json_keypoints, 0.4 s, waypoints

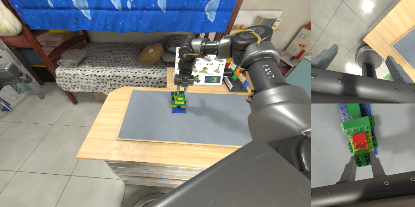R 581 -443 145, 1 0 -100, -48 -88 0, 30. L 591 259 361, 0 0 -100, 0 -100 0, 110. Base. Head -26 46. Camera 122 -35 649, 63 -30 -72, -44 -90 0
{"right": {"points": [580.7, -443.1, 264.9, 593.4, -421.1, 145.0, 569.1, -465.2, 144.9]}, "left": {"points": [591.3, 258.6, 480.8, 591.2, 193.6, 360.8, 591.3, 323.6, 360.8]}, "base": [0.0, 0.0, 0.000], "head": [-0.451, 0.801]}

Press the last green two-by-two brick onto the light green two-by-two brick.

{"right": {"points": [580.7, -441.9, 253.9, 590.5, -425.3, 133.9, 572.0, -458.9, 133.8]}, "left": {"points": [591.6, 258.7, 480.5, 591.6, 193.7, 360.5, 591.6, 323.7, 360.5]}}
